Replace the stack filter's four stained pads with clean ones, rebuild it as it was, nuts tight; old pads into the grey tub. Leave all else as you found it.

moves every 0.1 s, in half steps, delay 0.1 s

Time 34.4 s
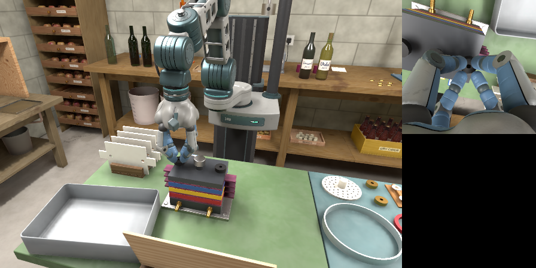C529 R485594386500600500443500582017t500482657i518500658m500518657r482500657e507502450

R500500500500614500500
R503502500500606500500
R502510501500566500500
R500516500500516500500
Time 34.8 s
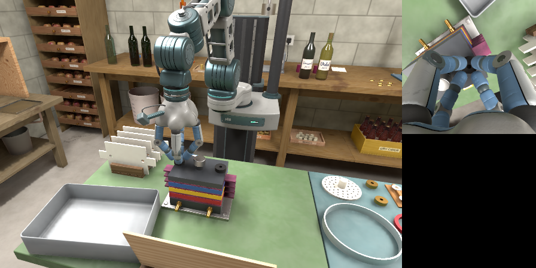C529 R485594387500600500510500600017t500482657i518500658m500518657r482500657e510502449

R500512500502456501500
R500512500502410501500
R500512500500390500500m500500501r500500501
R500512500501386498500
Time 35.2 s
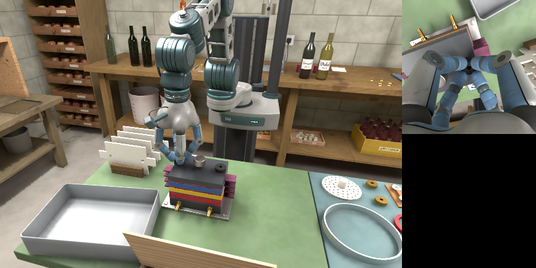C529 R485595387499600499460500592016t500482657i517500657m500518657r482500657e508502449

R500512500503384500500e477504502
R500512500503384500500t500500501e478504505
R500512500501384498500
R500512500501384498500
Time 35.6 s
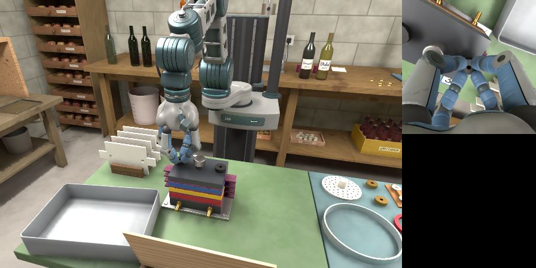C529 R485594386500600500405500532016t500483658i517500657m500518658r483500658e505502450

R500512500501384498500
R500512500500384500500
R500512500500384500500t500499500
R500512500502384501500i501500501
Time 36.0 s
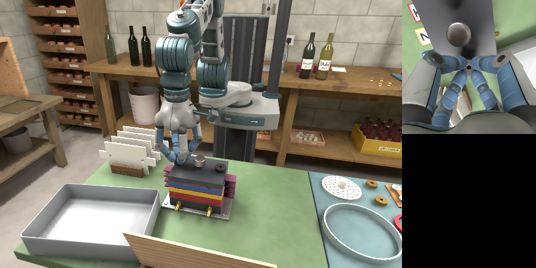C529 R485594386500600499413499451016t500483658i517500657m500518658r483500658e502503452

R500512500502386501500r499500500
R500512500503386500500
R500512500503384500500
R500512500500384500500
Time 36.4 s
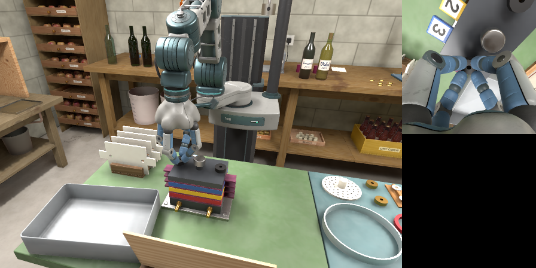C529 R485594386500600500468500405016t500482657i517500657m500518658r482500657e501503452

R499512502500384500500
R500512500502384501500i502500501
R500512500502386501500m500501500e486510501
R499512502502386501500t500499501
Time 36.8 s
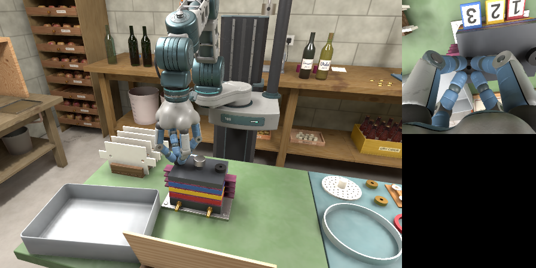C529 R485594386500600499549500413016t500482657i517500657m500517658r482500657e499504453

R499512502502384501500
R500512500502384501500
R499512502501384498500
R499512502501384498500
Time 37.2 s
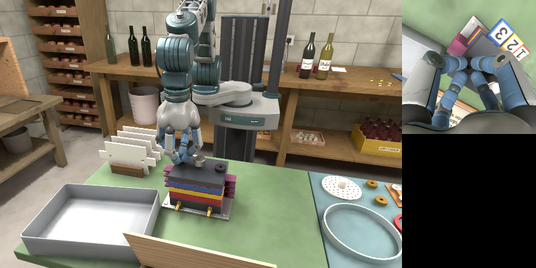C529 R485594387500600500599500488016t500483658i517500657m500518657r482500657e497506453

R500512500500386500500
R500512500500386500500
R500512500500384500500i503500501
R500512500500392500500
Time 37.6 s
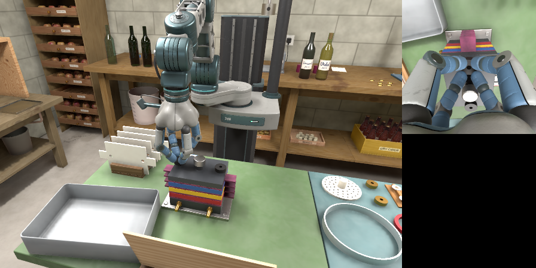C529 R485594387500600500576500565016t500483658i517500657m500518657r482500657e496506454

R500512500500430500500r500500501
hold
hold
hold
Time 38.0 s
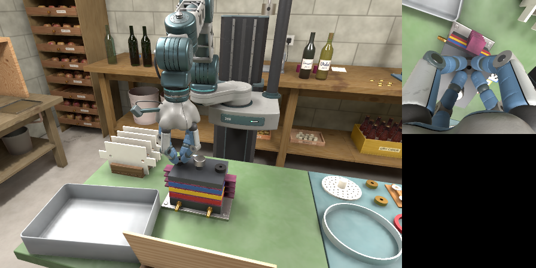C529 R485594386500600499553501585016t500482658i518500657m500518657r483500658e496507454

R502490501t500486500i514500501m500512500r487500500
R502474501503504500500t500484500i516500501m500514500r485500500
R500476500500542500500t500489500i511500500m500510500r489500500
R500490500500582500500t500499500i502500500m500503500r497500500
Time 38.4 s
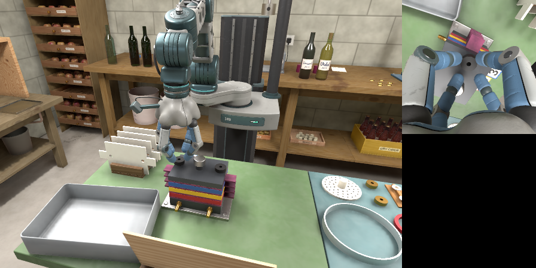C529 R485591387500600500563500577042t500468658i531500658m500529657r470500658e496506455

R498498499500602500500t500503500i498500499e500500500
R498500499500606500500m500499500
R499500502500608500500
R500500500500608500500i499500500
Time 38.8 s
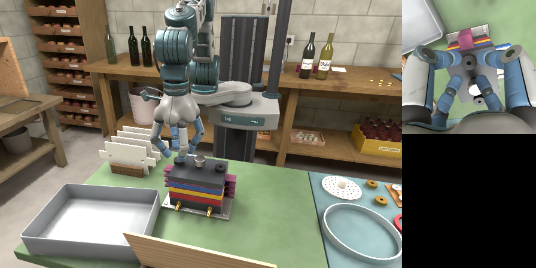C529 R485590387500600500599500511039t500471658i529500657m500529657r471500658e497505455

R501500498500606500500
R500500500500606500500
R502502501500606500500
R500500500500606500500
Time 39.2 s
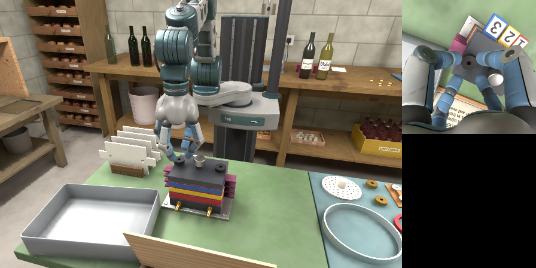C529 R485591387500600500578500437038t500471658i529500658m500529657r471500658e499504454

R500500500500606500500
R500504500500600500500
R500516500500562500500
R500530500500522500500
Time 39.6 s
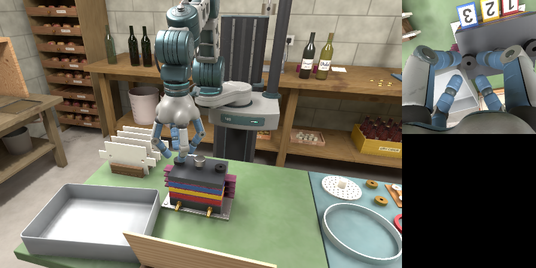C529 R485591386499600500525500403038t500471658i529500658m500529657r471500658e500503454

R500530500
R502524501
hold
R500504500
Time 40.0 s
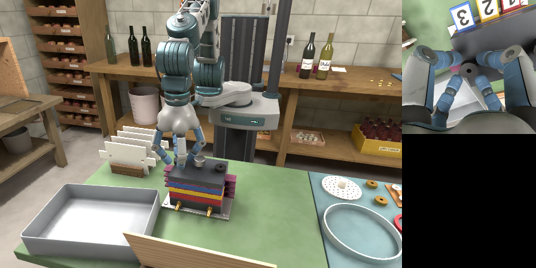C529 R485597387499600500521500402038t500471658i529500658m500529657r471500658e500504452

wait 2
Rt500506500i495500500m500495500r506500500
hold
Rt500506500i495500500m500495500r506500500
Rt500506500i495500500m500495500r506500500
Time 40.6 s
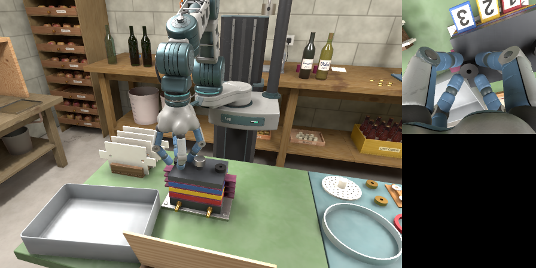C529 R485597387499600500522500402029t500476658i525500658m500525658r475500658e500504452

Rt500501500i495500500m500499500r503500500
Rt500502499i498500499m500498499r503500498
Rt500506497i492500496m500491496r510500495
Rt500511495i485500493m500484493r517500492
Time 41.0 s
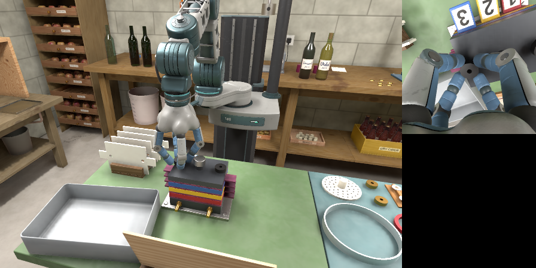C529 R485597387499600500522500402027t500478658i523500658m500524658r477500658e500504452

Rt500513493i482500490m500480490r520500490
Rt500512494i482500491
hold
hold
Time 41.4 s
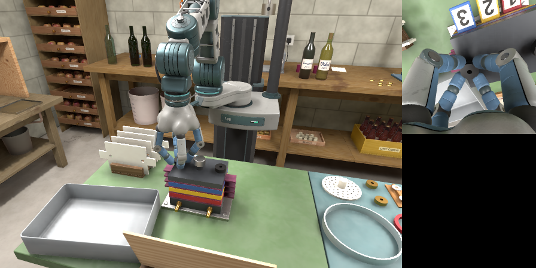C529 R485597387499600500522500402024t500480657i521500657m500523657r478500657e500504452

R500500500500464500500t500508497i489500495m500487494r513500494
R500500500501428498500
R500500500501412498500i488500494m500486493r514500493
R500500500500416500500t500510495i486500493m500484492r516500492e489508507
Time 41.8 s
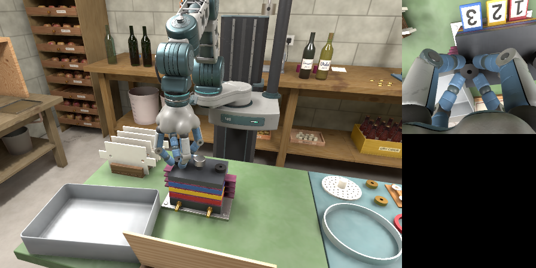C529 R485597387500600500553500415024t500479657i522500657m500523657r478500658e499505452

R500496500500448500500t500511495i484500492m500483492r518500491
R500492500500482500500t500512495i483500492m500482492r519500491
Rm500482491
Rt500508497i489500495m500487494r513500494
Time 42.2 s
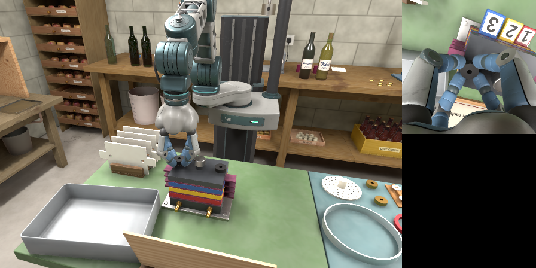C529 R485596386500600500577500436024t500480657i521500657m500523657r478500657e498505453

hold
hold
R506480521t500508496
R514466546
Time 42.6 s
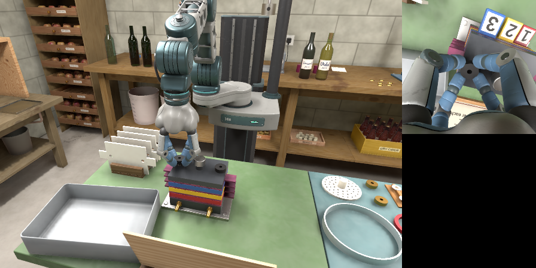C529 R485596387500600500577500436024t500479657i522500657m500523657r478500657e498504454

R524474577
R530494598t500509496i487500494r514500493
R533504608t500510495i486500493m500484492r516500492
R533508608t500511495i484500492m500482491r518500491
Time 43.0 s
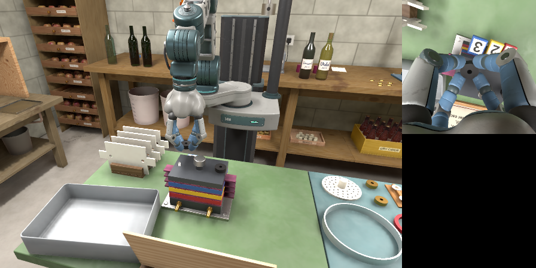C529 R491592404499600500577500436024t500479657i522500657m500523657r478500657e500498473

R531522604i483500492r519500491
R530542592t500511495
R520572563
R512598533
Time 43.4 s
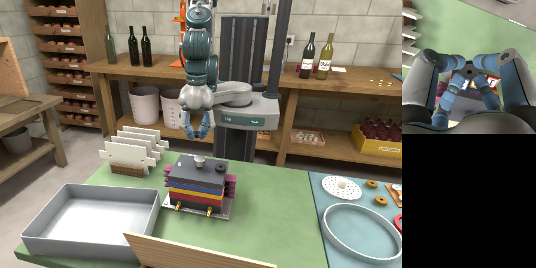C529 R497599425499600499577500436024t500480657i522500657m500523657r479500657e501496486

R504610511e489514431
R500608503e487524422
R499584502e490526437
R500556500
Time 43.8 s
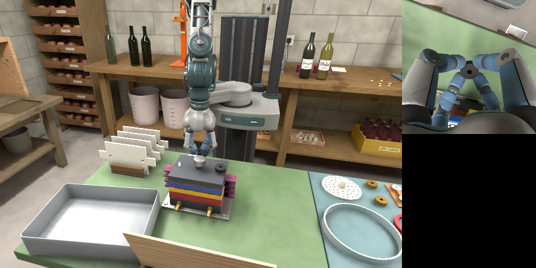C529 R498619427500600501577501436024t500480657i521500657m500523657r479500657e499499474

R500526500
R500508500
hold
hold
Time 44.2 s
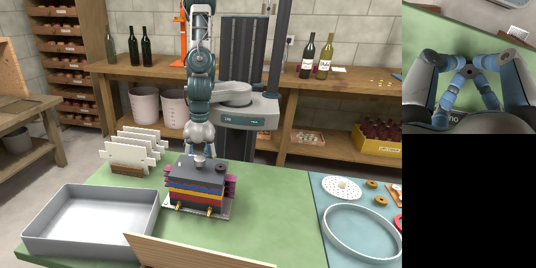C529 R498627427500600500577500436024t500480657i521500657m500523657r479500657e499502468

Rt500506498i491500496m500490496r510500496
Rt500501500i499500500m500501500r499500500
Rt500498500i502500500m500502500r498500500
Rt500496500i504500500m500504500r496500500
Rt500494499i506500499m500505499r495500499
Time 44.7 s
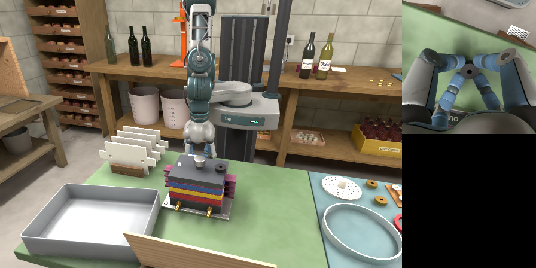C529 R498627427500600500577500436027t500478658i523500657m500525658r476500658e499502468

Rt500494500i505500500m500505500
Ri503500500m500502500r497500500
Rt500499500
Rm500499500
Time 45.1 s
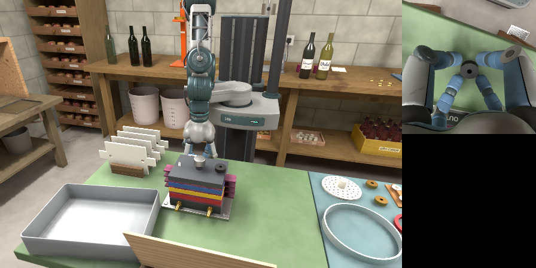C529 R498627427500600500577500436038t500472657i528500657m500529657r471500658e499502468

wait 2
R500462500
R500428500
R499444502
R500482500
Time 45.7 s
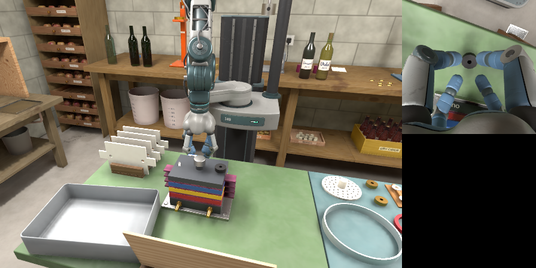C529 R498617427500600500577500436037t500472657i528500657m500528657r471500658e499499477

hold
hold
R500456500500532500500t500505501i495500501m500495501r506500500
R500412497500566500500t500511501i489500501m500489501r511500500
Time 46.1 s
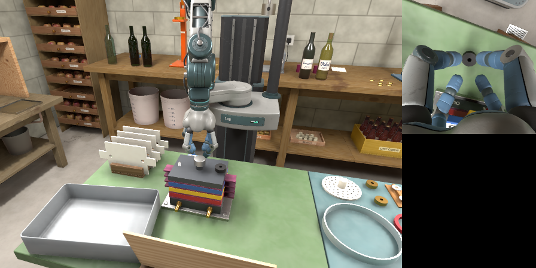C529 R498616427500600501575501434037t500472657i528500657m500528657r471500658e499499476

R502394494500590500500t500501499i498500499m500498499r503500499
R504400485500600500500t500506497i491500496m500490496r510500496
R509418471500608500500t500503499i497500499m500497499r502500499
R512436461501612498500t500508498i490500497m500490497r509500497
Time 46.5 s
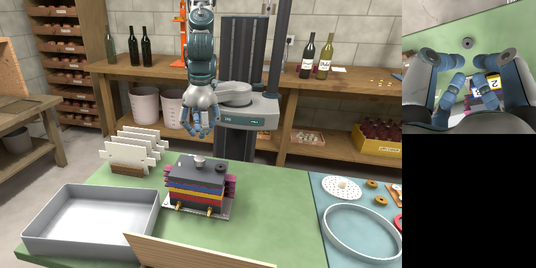C529 R499593424500600499507499400019t500481656i519500655m500518656r482500656e500496489

R515456450501614498500t500510497i487500495m500487495r512500495
R518470444500614500500t500510495i485500492m500485492r515500492
R520480439500612500500t500496502i504500502m500504502r496500502e512504448
R521488437500612500500t500496502i504500502m500503502r496500502
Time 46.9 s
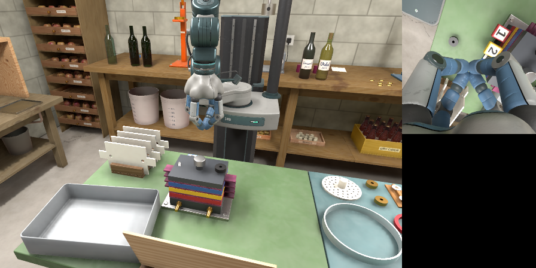C529 R502586414500600500438500421003t500488654i511500653m500511653r489500653e503496484

R520492436500614500500t500495503i506500504m500506503r494500504
R521492434500614500500t500502499i497500499m500497499r503500499
R521492434499612502500t500507497i490500495m500489495r510500495
R521494434499612502500t500510495i486500492m500485492r514500492
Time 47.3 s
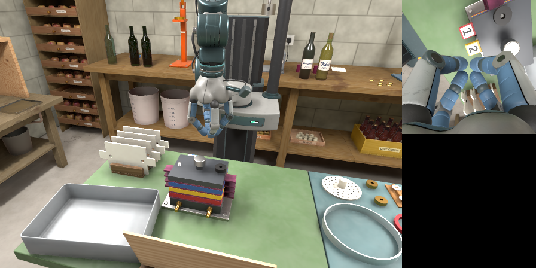C529 R507583398500600501400500503006t500486655i512500654m500512654r488500654e508497467

R521494434499612502500i489500494m500489494r511500494
R521494434497612500500t500495503i505500503m500504503r495500503
R520492439497610500500t500496502i504500502m500503501r496500502e519512446
R518494444500600500500i503500502m500502501r497500502
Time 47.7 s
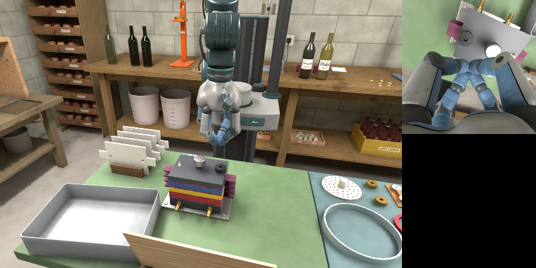C529 R511582384500600500435500576008t500485656i513500655m500513655r487500655e514500454

R511496465500562500500t500497502i504500503m500505502r496500503
hold
R500498500
Ri501500500r499500500
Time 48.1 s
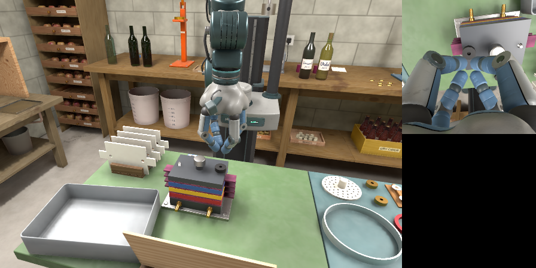C529 R513581380500600501458500591015t500482658i517500658m500517657r483500658e515501450

R500508500499504502500
R500544500499524502500
R500578500498540499500
R500576500498532499500
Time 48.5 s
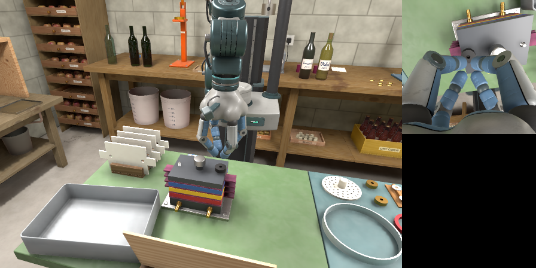C529 R513590380500600500473500596016t500482658i517500657m500517657r483500657e516502448

R499548502500514500500
R500520503
R500510500
Rr499500501
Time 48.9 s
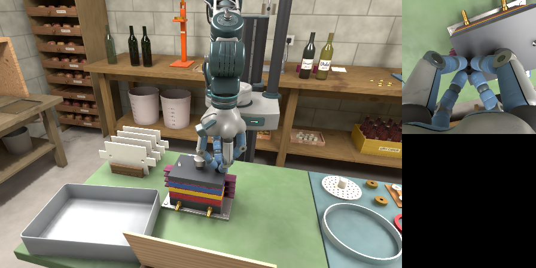C529 R513596380500600500479500598016t500483658i517500657m500517657r483500657e516502446

hold
R500510500500492500500
R500510500500454500500i500500501
R500510500502412501500
R500510500502390501500r499500502
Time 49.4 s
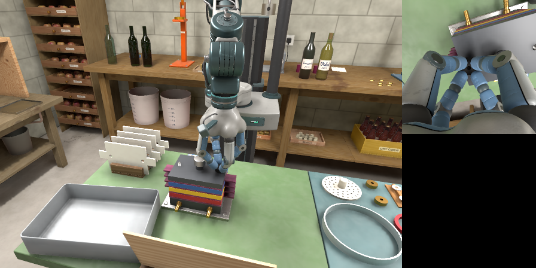C529 R513596380500600499458501591016t500483658i517500657m500517657r483500657e515503446

R500510500502384501500
R499510502502384501500m500500501e484508500
R499512502502386501500
R499512502501386498500
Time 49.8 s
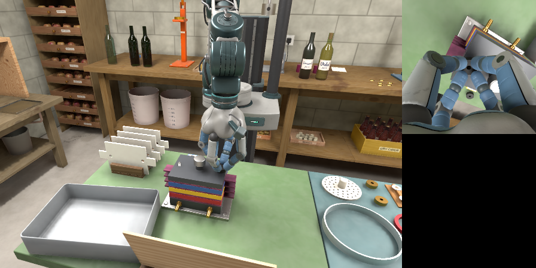C529 R513595380500600499408500540016t500483658i517500658m500518657r484500657e513503447

R500512500501386498500t500500499r498500501
R500512500502384501500
R499512502502384501500
R499510502500386500500t500501500r497500502
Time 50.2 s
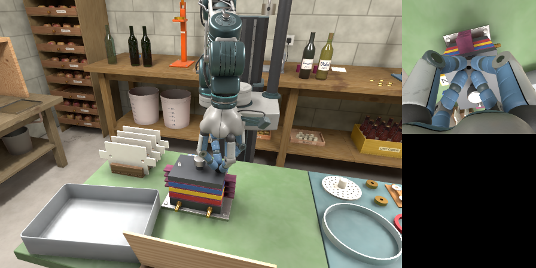C529 R513595380500600499414499449016t500482657i517500658m500517658r484500657e511504447

R499510502500386500500i500500499
R499510502502386501500
R500510500503386500500
R499510502503386500500m500500499
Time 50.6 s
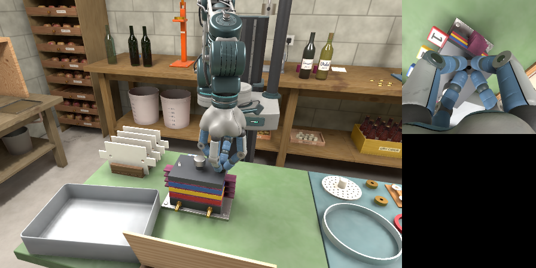C529 R513595380500600499479499402015t500483657i517500657m500517658r484500657e510505447

R499510502502384501500e489512501
R499510502502384501500r496500501
R499510502501386498500t500500501r496500502
R499510502501386498500
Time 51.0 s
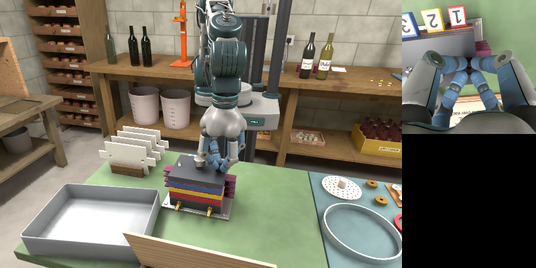C529 R513595380500600499559500419016t500483657i518500657m500518657r483500657e508507448

R499510502502386501500r496500502
R500510500502386501500
R500510500502386501500i500500501m500499500
R499510502503384500500r495500502
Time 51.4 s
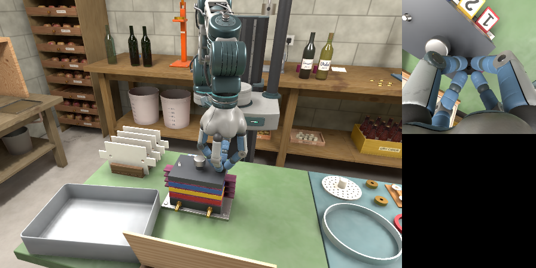C529 R513595380500600499599500489015t500483658i518500657m500518657r483500657e508507448

R499510502503384500500
R500510500500386500500
R499510502500386500500
R499510502502384501500t500499500
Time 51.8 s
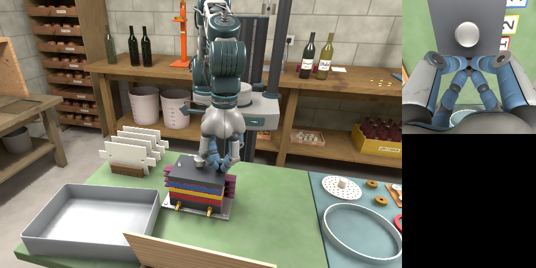C529 R513595380500600499575501566015t500483658i517500658m500518657r483500657e507508449

R500510500502392501500
R500510500502432501500
R500510500503474500500
Rm500499500
